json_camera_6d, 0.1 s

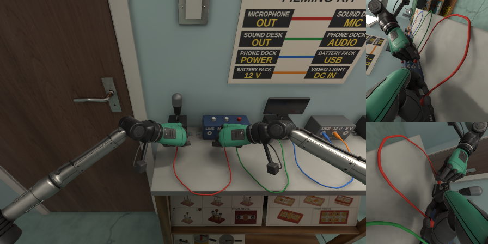R 147 85 639, -5 29 96, -100 -6 -3, 0, tips 17 37 107, 19 53 109, 7 44 66, -10 41 59, -22 40 54. L -19 82 637, 6 30 95, -100 5 4, 0, tips 17 -36 107, 19 -53 108, 7 -45 66, -10 -42 59, -21 -41 53. Base. Head 0 34. Camera 497, 0 -78 -63
{"right": {"position": [0.147, 0.085, 0.639], "rotation": [-0.050, 0.955, -0.294, -0.998, -0.062, -0.032], "gripper": 0.000, "thumb": [0.017, 0.037, 0.107], "index": [0.019, 0.053, 0.109], "middle": [0.007, 0.044, 0.066], "ring": [-0.010, 0.041, 0.059], "little": [-0.022, 0.040, 0.054]}, "left": {"position": [-0.019, 0.082, 0.637], "rotation": [0.038, 0.952, -0.303, -0.998, 0.053, 0.042], "gripper": 0.000, "thumb": [0.017, -0.036, 0.107], "index": [0.019, -0.053, 0.108], "middle": [0.007, -0.045, 0.066], "ring": [-0.010, -0.042, 0.059], "little": [-0.021, -0.041, 0.053]}, "base": [0.000, 0.000, 0.000], "head": [0.001, 0.593]}

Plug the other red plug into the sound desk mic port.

{"right": {"position": [0.146, 0.082, 0.637], "rotation": [-0.050, 0.955, -0.293, -0.998, -0.062, -0.032], "gripper": 0.000, "thumb": [0.018, 0.040, 0.105], "index": [0.020, 0.049, 0.106], "middle": [0.007, 0.044, 0.066], "ring": [-0.010, 0.042, 0.059], "little": [-0.021, 0.041, 0.053]}, "left": {"position": [-0.019, 0.081, 0.637], "rotation": [0.038, 0.952, -0.303, -0.998, 0.054, 0.042], "gripper": 0.000, "thumb": [0.018, -0.040, 0.105], "index": [0.020, -0.049, 0.106], "middle": [0.007, -0.045, 0.066], "ring": [-0.010, -0.042, 0.059], "little": [-0.021, -0.041, 0.053]}, "base": [0.000, 0.000, 0.000], "head": [0.001, 0.591]}
